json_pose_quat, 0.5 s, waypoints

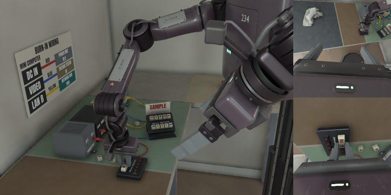R 444 -173 41, -12 -28 -95, 92 -39 0, 17. L 362 329 450, 44 -52 -73, -63 -76 16, 110. Base. Camera 506 729 687, -15 -90 -40, -98 18 -3
{"right": {"position": [0.444, -0.173, 0.041], "rotation": [0.084, 0.825, 0.544, -0.130], "gripper": 0.017}, "left": {"position": [0.362, 0.329, 0.450], "rotation": [0.190, 0.885, -0.288, 0.313], "gripper": 0.110}, "base": [0.000, 0.000, 0.000]}

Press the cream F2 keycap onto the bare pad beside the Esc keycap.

{"right": {"position": [0.444, -0.173, 0.040], "rotation": [0.084, 0.825, 0.544, -0.131], "gripper": 0.032}, "left": {"position": [0.363, 0.328, 0.449]}}
